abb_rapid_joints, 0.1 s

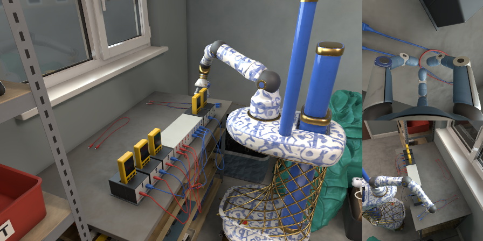R joints 21 67 -33 66 50 74 -86, 536 -275 806, 4 35 -94, 92 35 17, 20, tips 0 -19 133, 16 9 132, -16 9 132. Torso joints 529. Base. Camera -112 1193 1501, 42 -78 -47, -89 -46 -4
MoveAbsJ [20.8,66.8,-33.1,66.3,50.3,73.6,-85.6], vmax, fine, tool0;
g_MoveTo 20.4;
Set_thumb [0.0,-18.5,132.6];
Set_index [15.5,8.9,132.3];
Set_middle [-15.9,9.0,132.4];
Set_torso [528.7];
Set_base [0.0,0.0,0.0];

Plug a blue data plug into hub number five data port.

MoveAbsJ [20.6,68.8,-32.1,63.9,48.9,73.9,-88.4], vmax, fine, tool0;
g_MoveTo 20.8;
Set_thumb [0.0,-18.5,132.4];
Set_index [15.8,9.1,132.6];
Set_middle [-15.9,8.8,132.6];
Set_base [0.0,-0.1,0.0];
